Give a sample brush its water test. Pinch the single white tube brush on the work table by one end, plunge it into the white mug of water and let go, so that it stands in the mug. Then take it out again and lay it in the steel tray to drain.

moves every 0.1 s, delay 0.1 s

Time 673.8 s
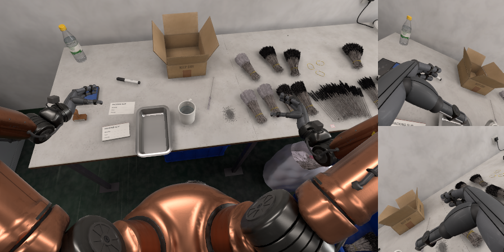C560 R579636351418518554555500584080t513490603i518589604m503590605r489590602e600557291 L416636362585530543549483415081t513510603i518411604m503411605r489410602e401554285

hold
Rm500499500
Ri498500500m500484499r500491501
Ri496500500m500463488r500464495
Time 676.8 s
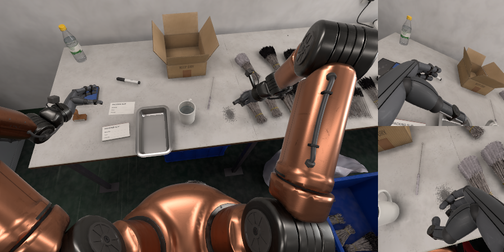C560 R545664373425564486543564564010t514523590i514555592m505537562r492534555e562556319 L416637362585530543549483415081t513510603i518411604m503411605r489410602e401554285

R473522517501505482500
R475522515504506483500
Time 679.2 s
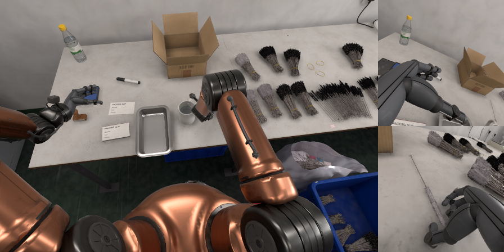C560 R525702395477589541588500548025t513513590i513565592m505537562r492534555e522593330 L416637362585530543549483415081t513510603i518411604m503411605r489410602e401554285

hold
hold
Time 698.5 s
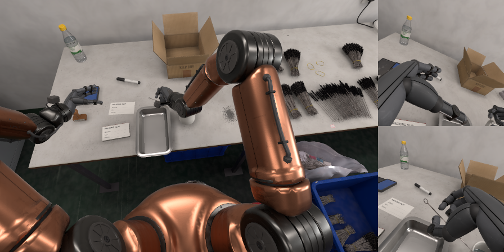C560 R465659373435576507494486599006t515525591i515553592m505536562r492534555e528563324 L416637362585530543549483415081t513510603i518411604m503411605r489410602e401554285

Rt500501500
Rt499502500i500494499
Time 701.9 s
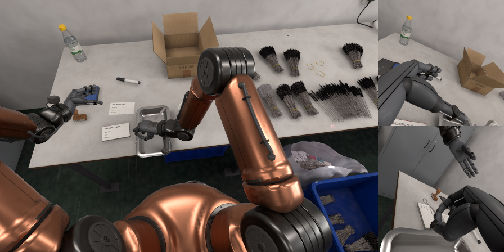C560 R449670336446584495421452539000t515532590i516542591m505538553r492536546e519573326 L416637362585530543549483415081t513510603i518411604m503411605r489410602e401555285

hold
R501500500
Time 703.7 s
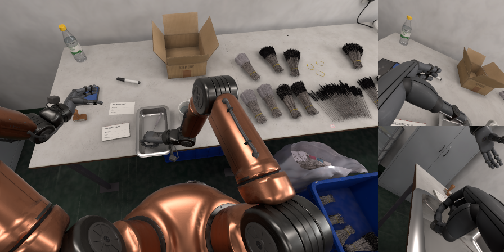C560 R451693337447585497417449522000t515532590i516542591m505538553r492536546e516596328 L416637362585530543549483415081t513510603i518411604m503411605r489410602e401555285

Rt500491501i499510500m500498503r500499504
Rt500496500m500497505r500499505
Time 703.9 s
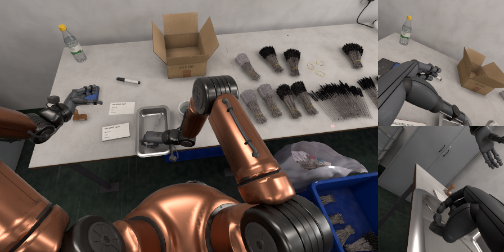C560 R451693337447585497417449522001t515528590i516546592m505538553r492536546e516596329 L416637362585530543549483415081t513510603i518411604m503411605r489410602e401555285

Rt500499500m500500506r500500506
Rm500500505r500499505
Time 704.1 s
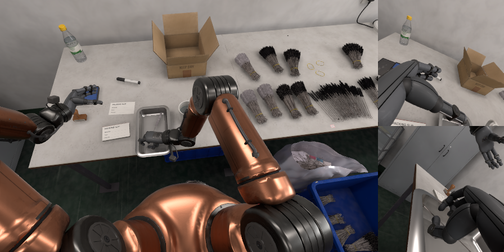C560 R451693337447585497417449522006t515525590i515552591m505536556r492535550e516596328 L416637362585530543549483415081t513510603i518411604m503411605r489410602e401555285

Rm500501505r500499504
hold
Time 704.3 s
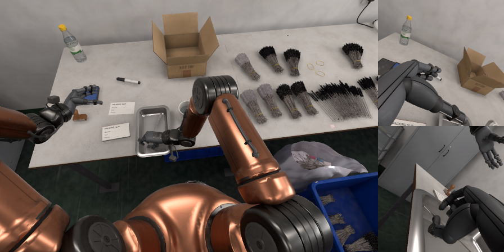C560 R451693337447585497417449522006t515526591i515553591m505537559r492535553e516596329 L416637362585530543549483415081t513510603i518411604m503411605r489410602e401555285

hold
R501490500m500500501r500500501
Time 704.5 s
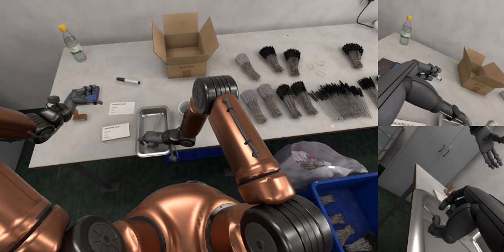C560 R451693337447585497417449522006t515526591i515553591m505537561r492534555e516596328 L416637362585530543549483415081t513510603i518411604m503411605r489410602e401555285

R503478500e500477499
R508468499
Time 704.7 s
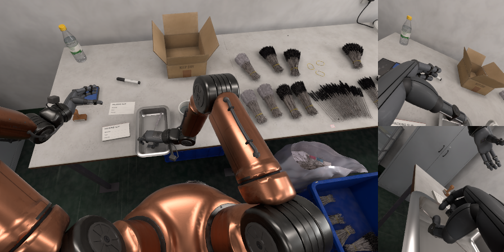C560 R451690337447585497417449522006t515526591i515553591m505537562r492534555e517594328 L416637362585530543549483415081t513510603i518411604m503411605r489410602e401554285

R514463498t500494500i499506500
R525464495t498484501i497518501
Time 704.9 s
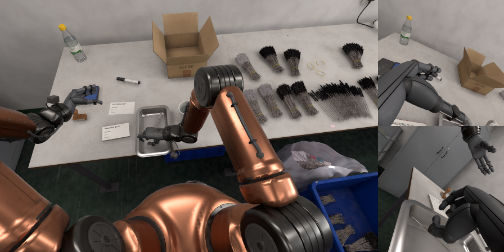C560 R452685337447585497417449522006t515526591i515553591m505537562r492534555e517587328 L416636362585530543549483415081t513510603i518411604m503411605r489410602e401554285

R536469492t498484502
R543476490
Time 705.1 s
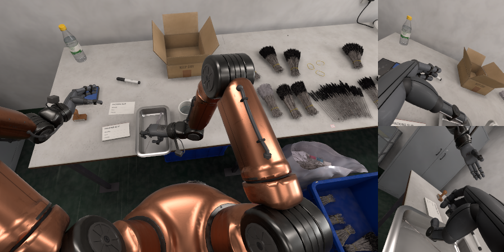C560 R460675336447585497417449522020t514517591i513563592m505537562r492534555e521578328 L416636362585530543549483415081t513510603i518411604m503411605r489410602e401554285

R545480488t500494500i500504500
R545482488499500500500e526479497
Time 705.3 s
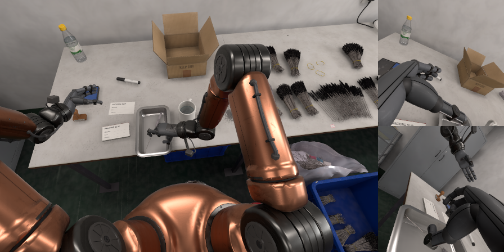C560 R469670333447585497417449522031t513510592i512570592m505537562r492534555e528572328 L416636362585530543549483415081t513510603i518411604m503411605r489410602e401554285

R545483488e525480495
R541484489e525483495
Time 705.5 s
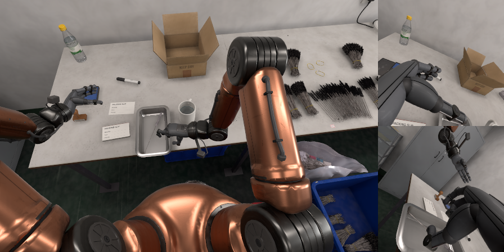C560 R479666331447585497417449523032t513508592i513570592m505537562r492534555e533567327 L416637362585530543549483415081t513510603i518411604m503411605r489410602e401555285

R535486491e522487495
R526490493t499500500
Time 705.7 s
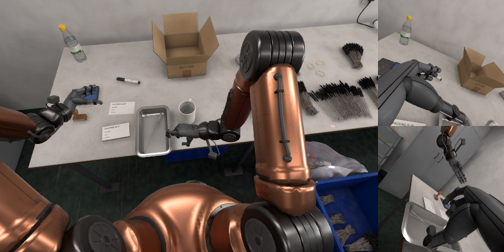C560 R488663329447585497417449523033t513508592i513570592m505537562r492534555e539564326 L416637362585530543549483415081t513510603i518411604m503411605r489410602e401555285

R517494495
R508497498
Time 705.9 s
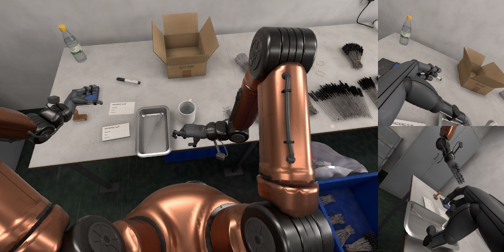C560 R493661327447585497417449523033t513508592i513570592m505537562r492534555e543561325 L416637362585530543549483415081t513510603i518411604m503411605r489410602e401555285

hold
R500500500
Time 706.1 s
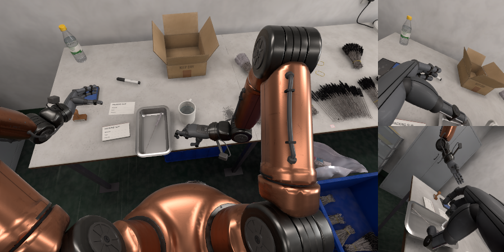C560 R494661327447585497417449523033t513508592i513570592m505537562r492534555e544560324 L416637362585530543549483415081t513510603i518411604m503411605r489410602e401555285

hold
hold
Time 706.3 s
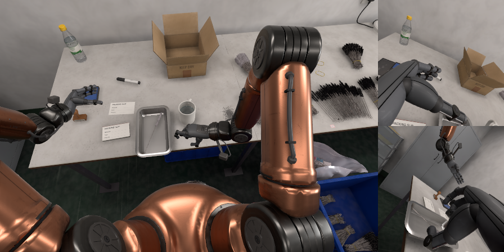C560 R494661327447585497417449523033t513508592i513570592m505537562r492534555e544560324 L416637362585530543549483415081t513510603i518411604m503411605r489410602e401555285

hold
hold
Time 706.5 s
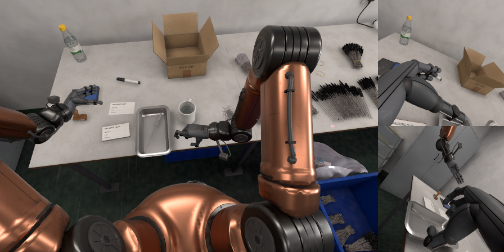C560 R494661327447585497417449523033t513508592i513570592m505537562r492534555e544560324 L416637362585530543549483415081t513510603i518411604m503411605r489410602e401555285

hold
hold
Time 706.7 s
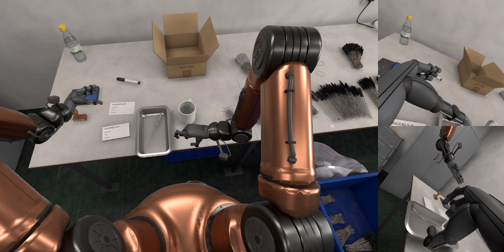C560 R494661327447585497417449523033t513508592i513570592m505537562r492534555e544560324 L416637362585530543549483415081t513510603i518411604m503411605r489410602e401555285

hold
hold
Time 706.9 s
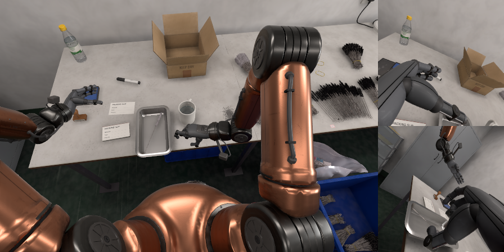C560 R494661327447585497417449523033t513508592i513570592m505537562r492534555e544560324 L416637362585530543549483415081t513510603i518411604m503411605r489410602e401555285

hold
hold
